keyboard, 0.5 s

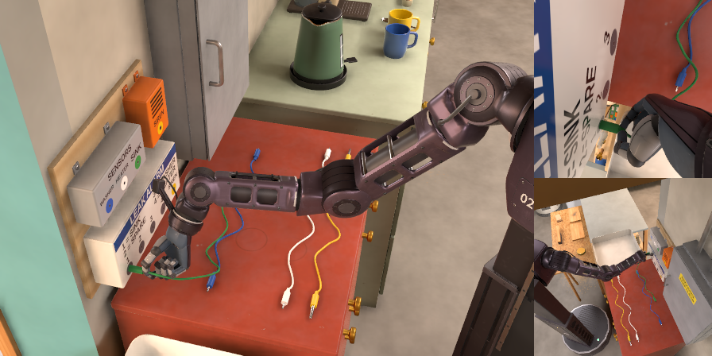R -227 892 741, -68 29 -67, 20 96 21, 0, tips 13 31 90, 16 45 91, 5 38 53, -8 34 48, -18 34 43. Base. Camera 991, 0 66 75, 100 0 0

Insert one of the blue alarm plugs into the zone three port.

> d56 r7 w25 i5 q4 j5 z18 thumb -2 -22 7 index -4 25 8 middle 0 -1 7 ring 0 0 5 little 0 -1 4 B 1 -1 -0.1
